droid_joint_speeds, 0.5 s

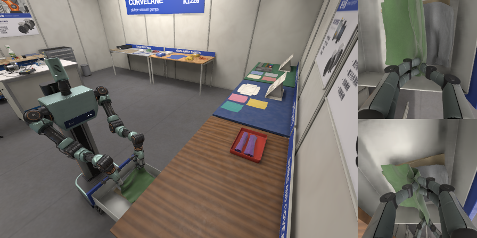R joints 44 -12 59 0 -97 -167, 647 -93 775, 10 17 -98, -99 9 -8, 0, tips 0 -6 145, 12 7 146, -12 8 145. L joints 43 -13 61 2 -96 9, 643 74 777, 10 -22 -97, -99 -2 -10, 0, tips 0 13 144, 12 -1 146, -12 -2 146. Torso joints 617. Base. Camera 1355 -392 1716, -50 68 -55, 81 58 -2

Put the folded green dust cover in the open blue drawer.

[0.03, 0.01, -0.15, 0.04, -0.06, -0.01, 1.00, 0.000, 0.000, 0.000, 0.000, 0.000, 0.000, 0.000, 0.000, 0.000, 0.03, 0.01, -0.15, 0.02, -0.07, 0.00, 1.00, 0.000, 0.000, 0.000, 0.000, 0.000, 0.000, 0.000, 0.000, 0.000, 0.000, 0.000, 0.000, 0.000]
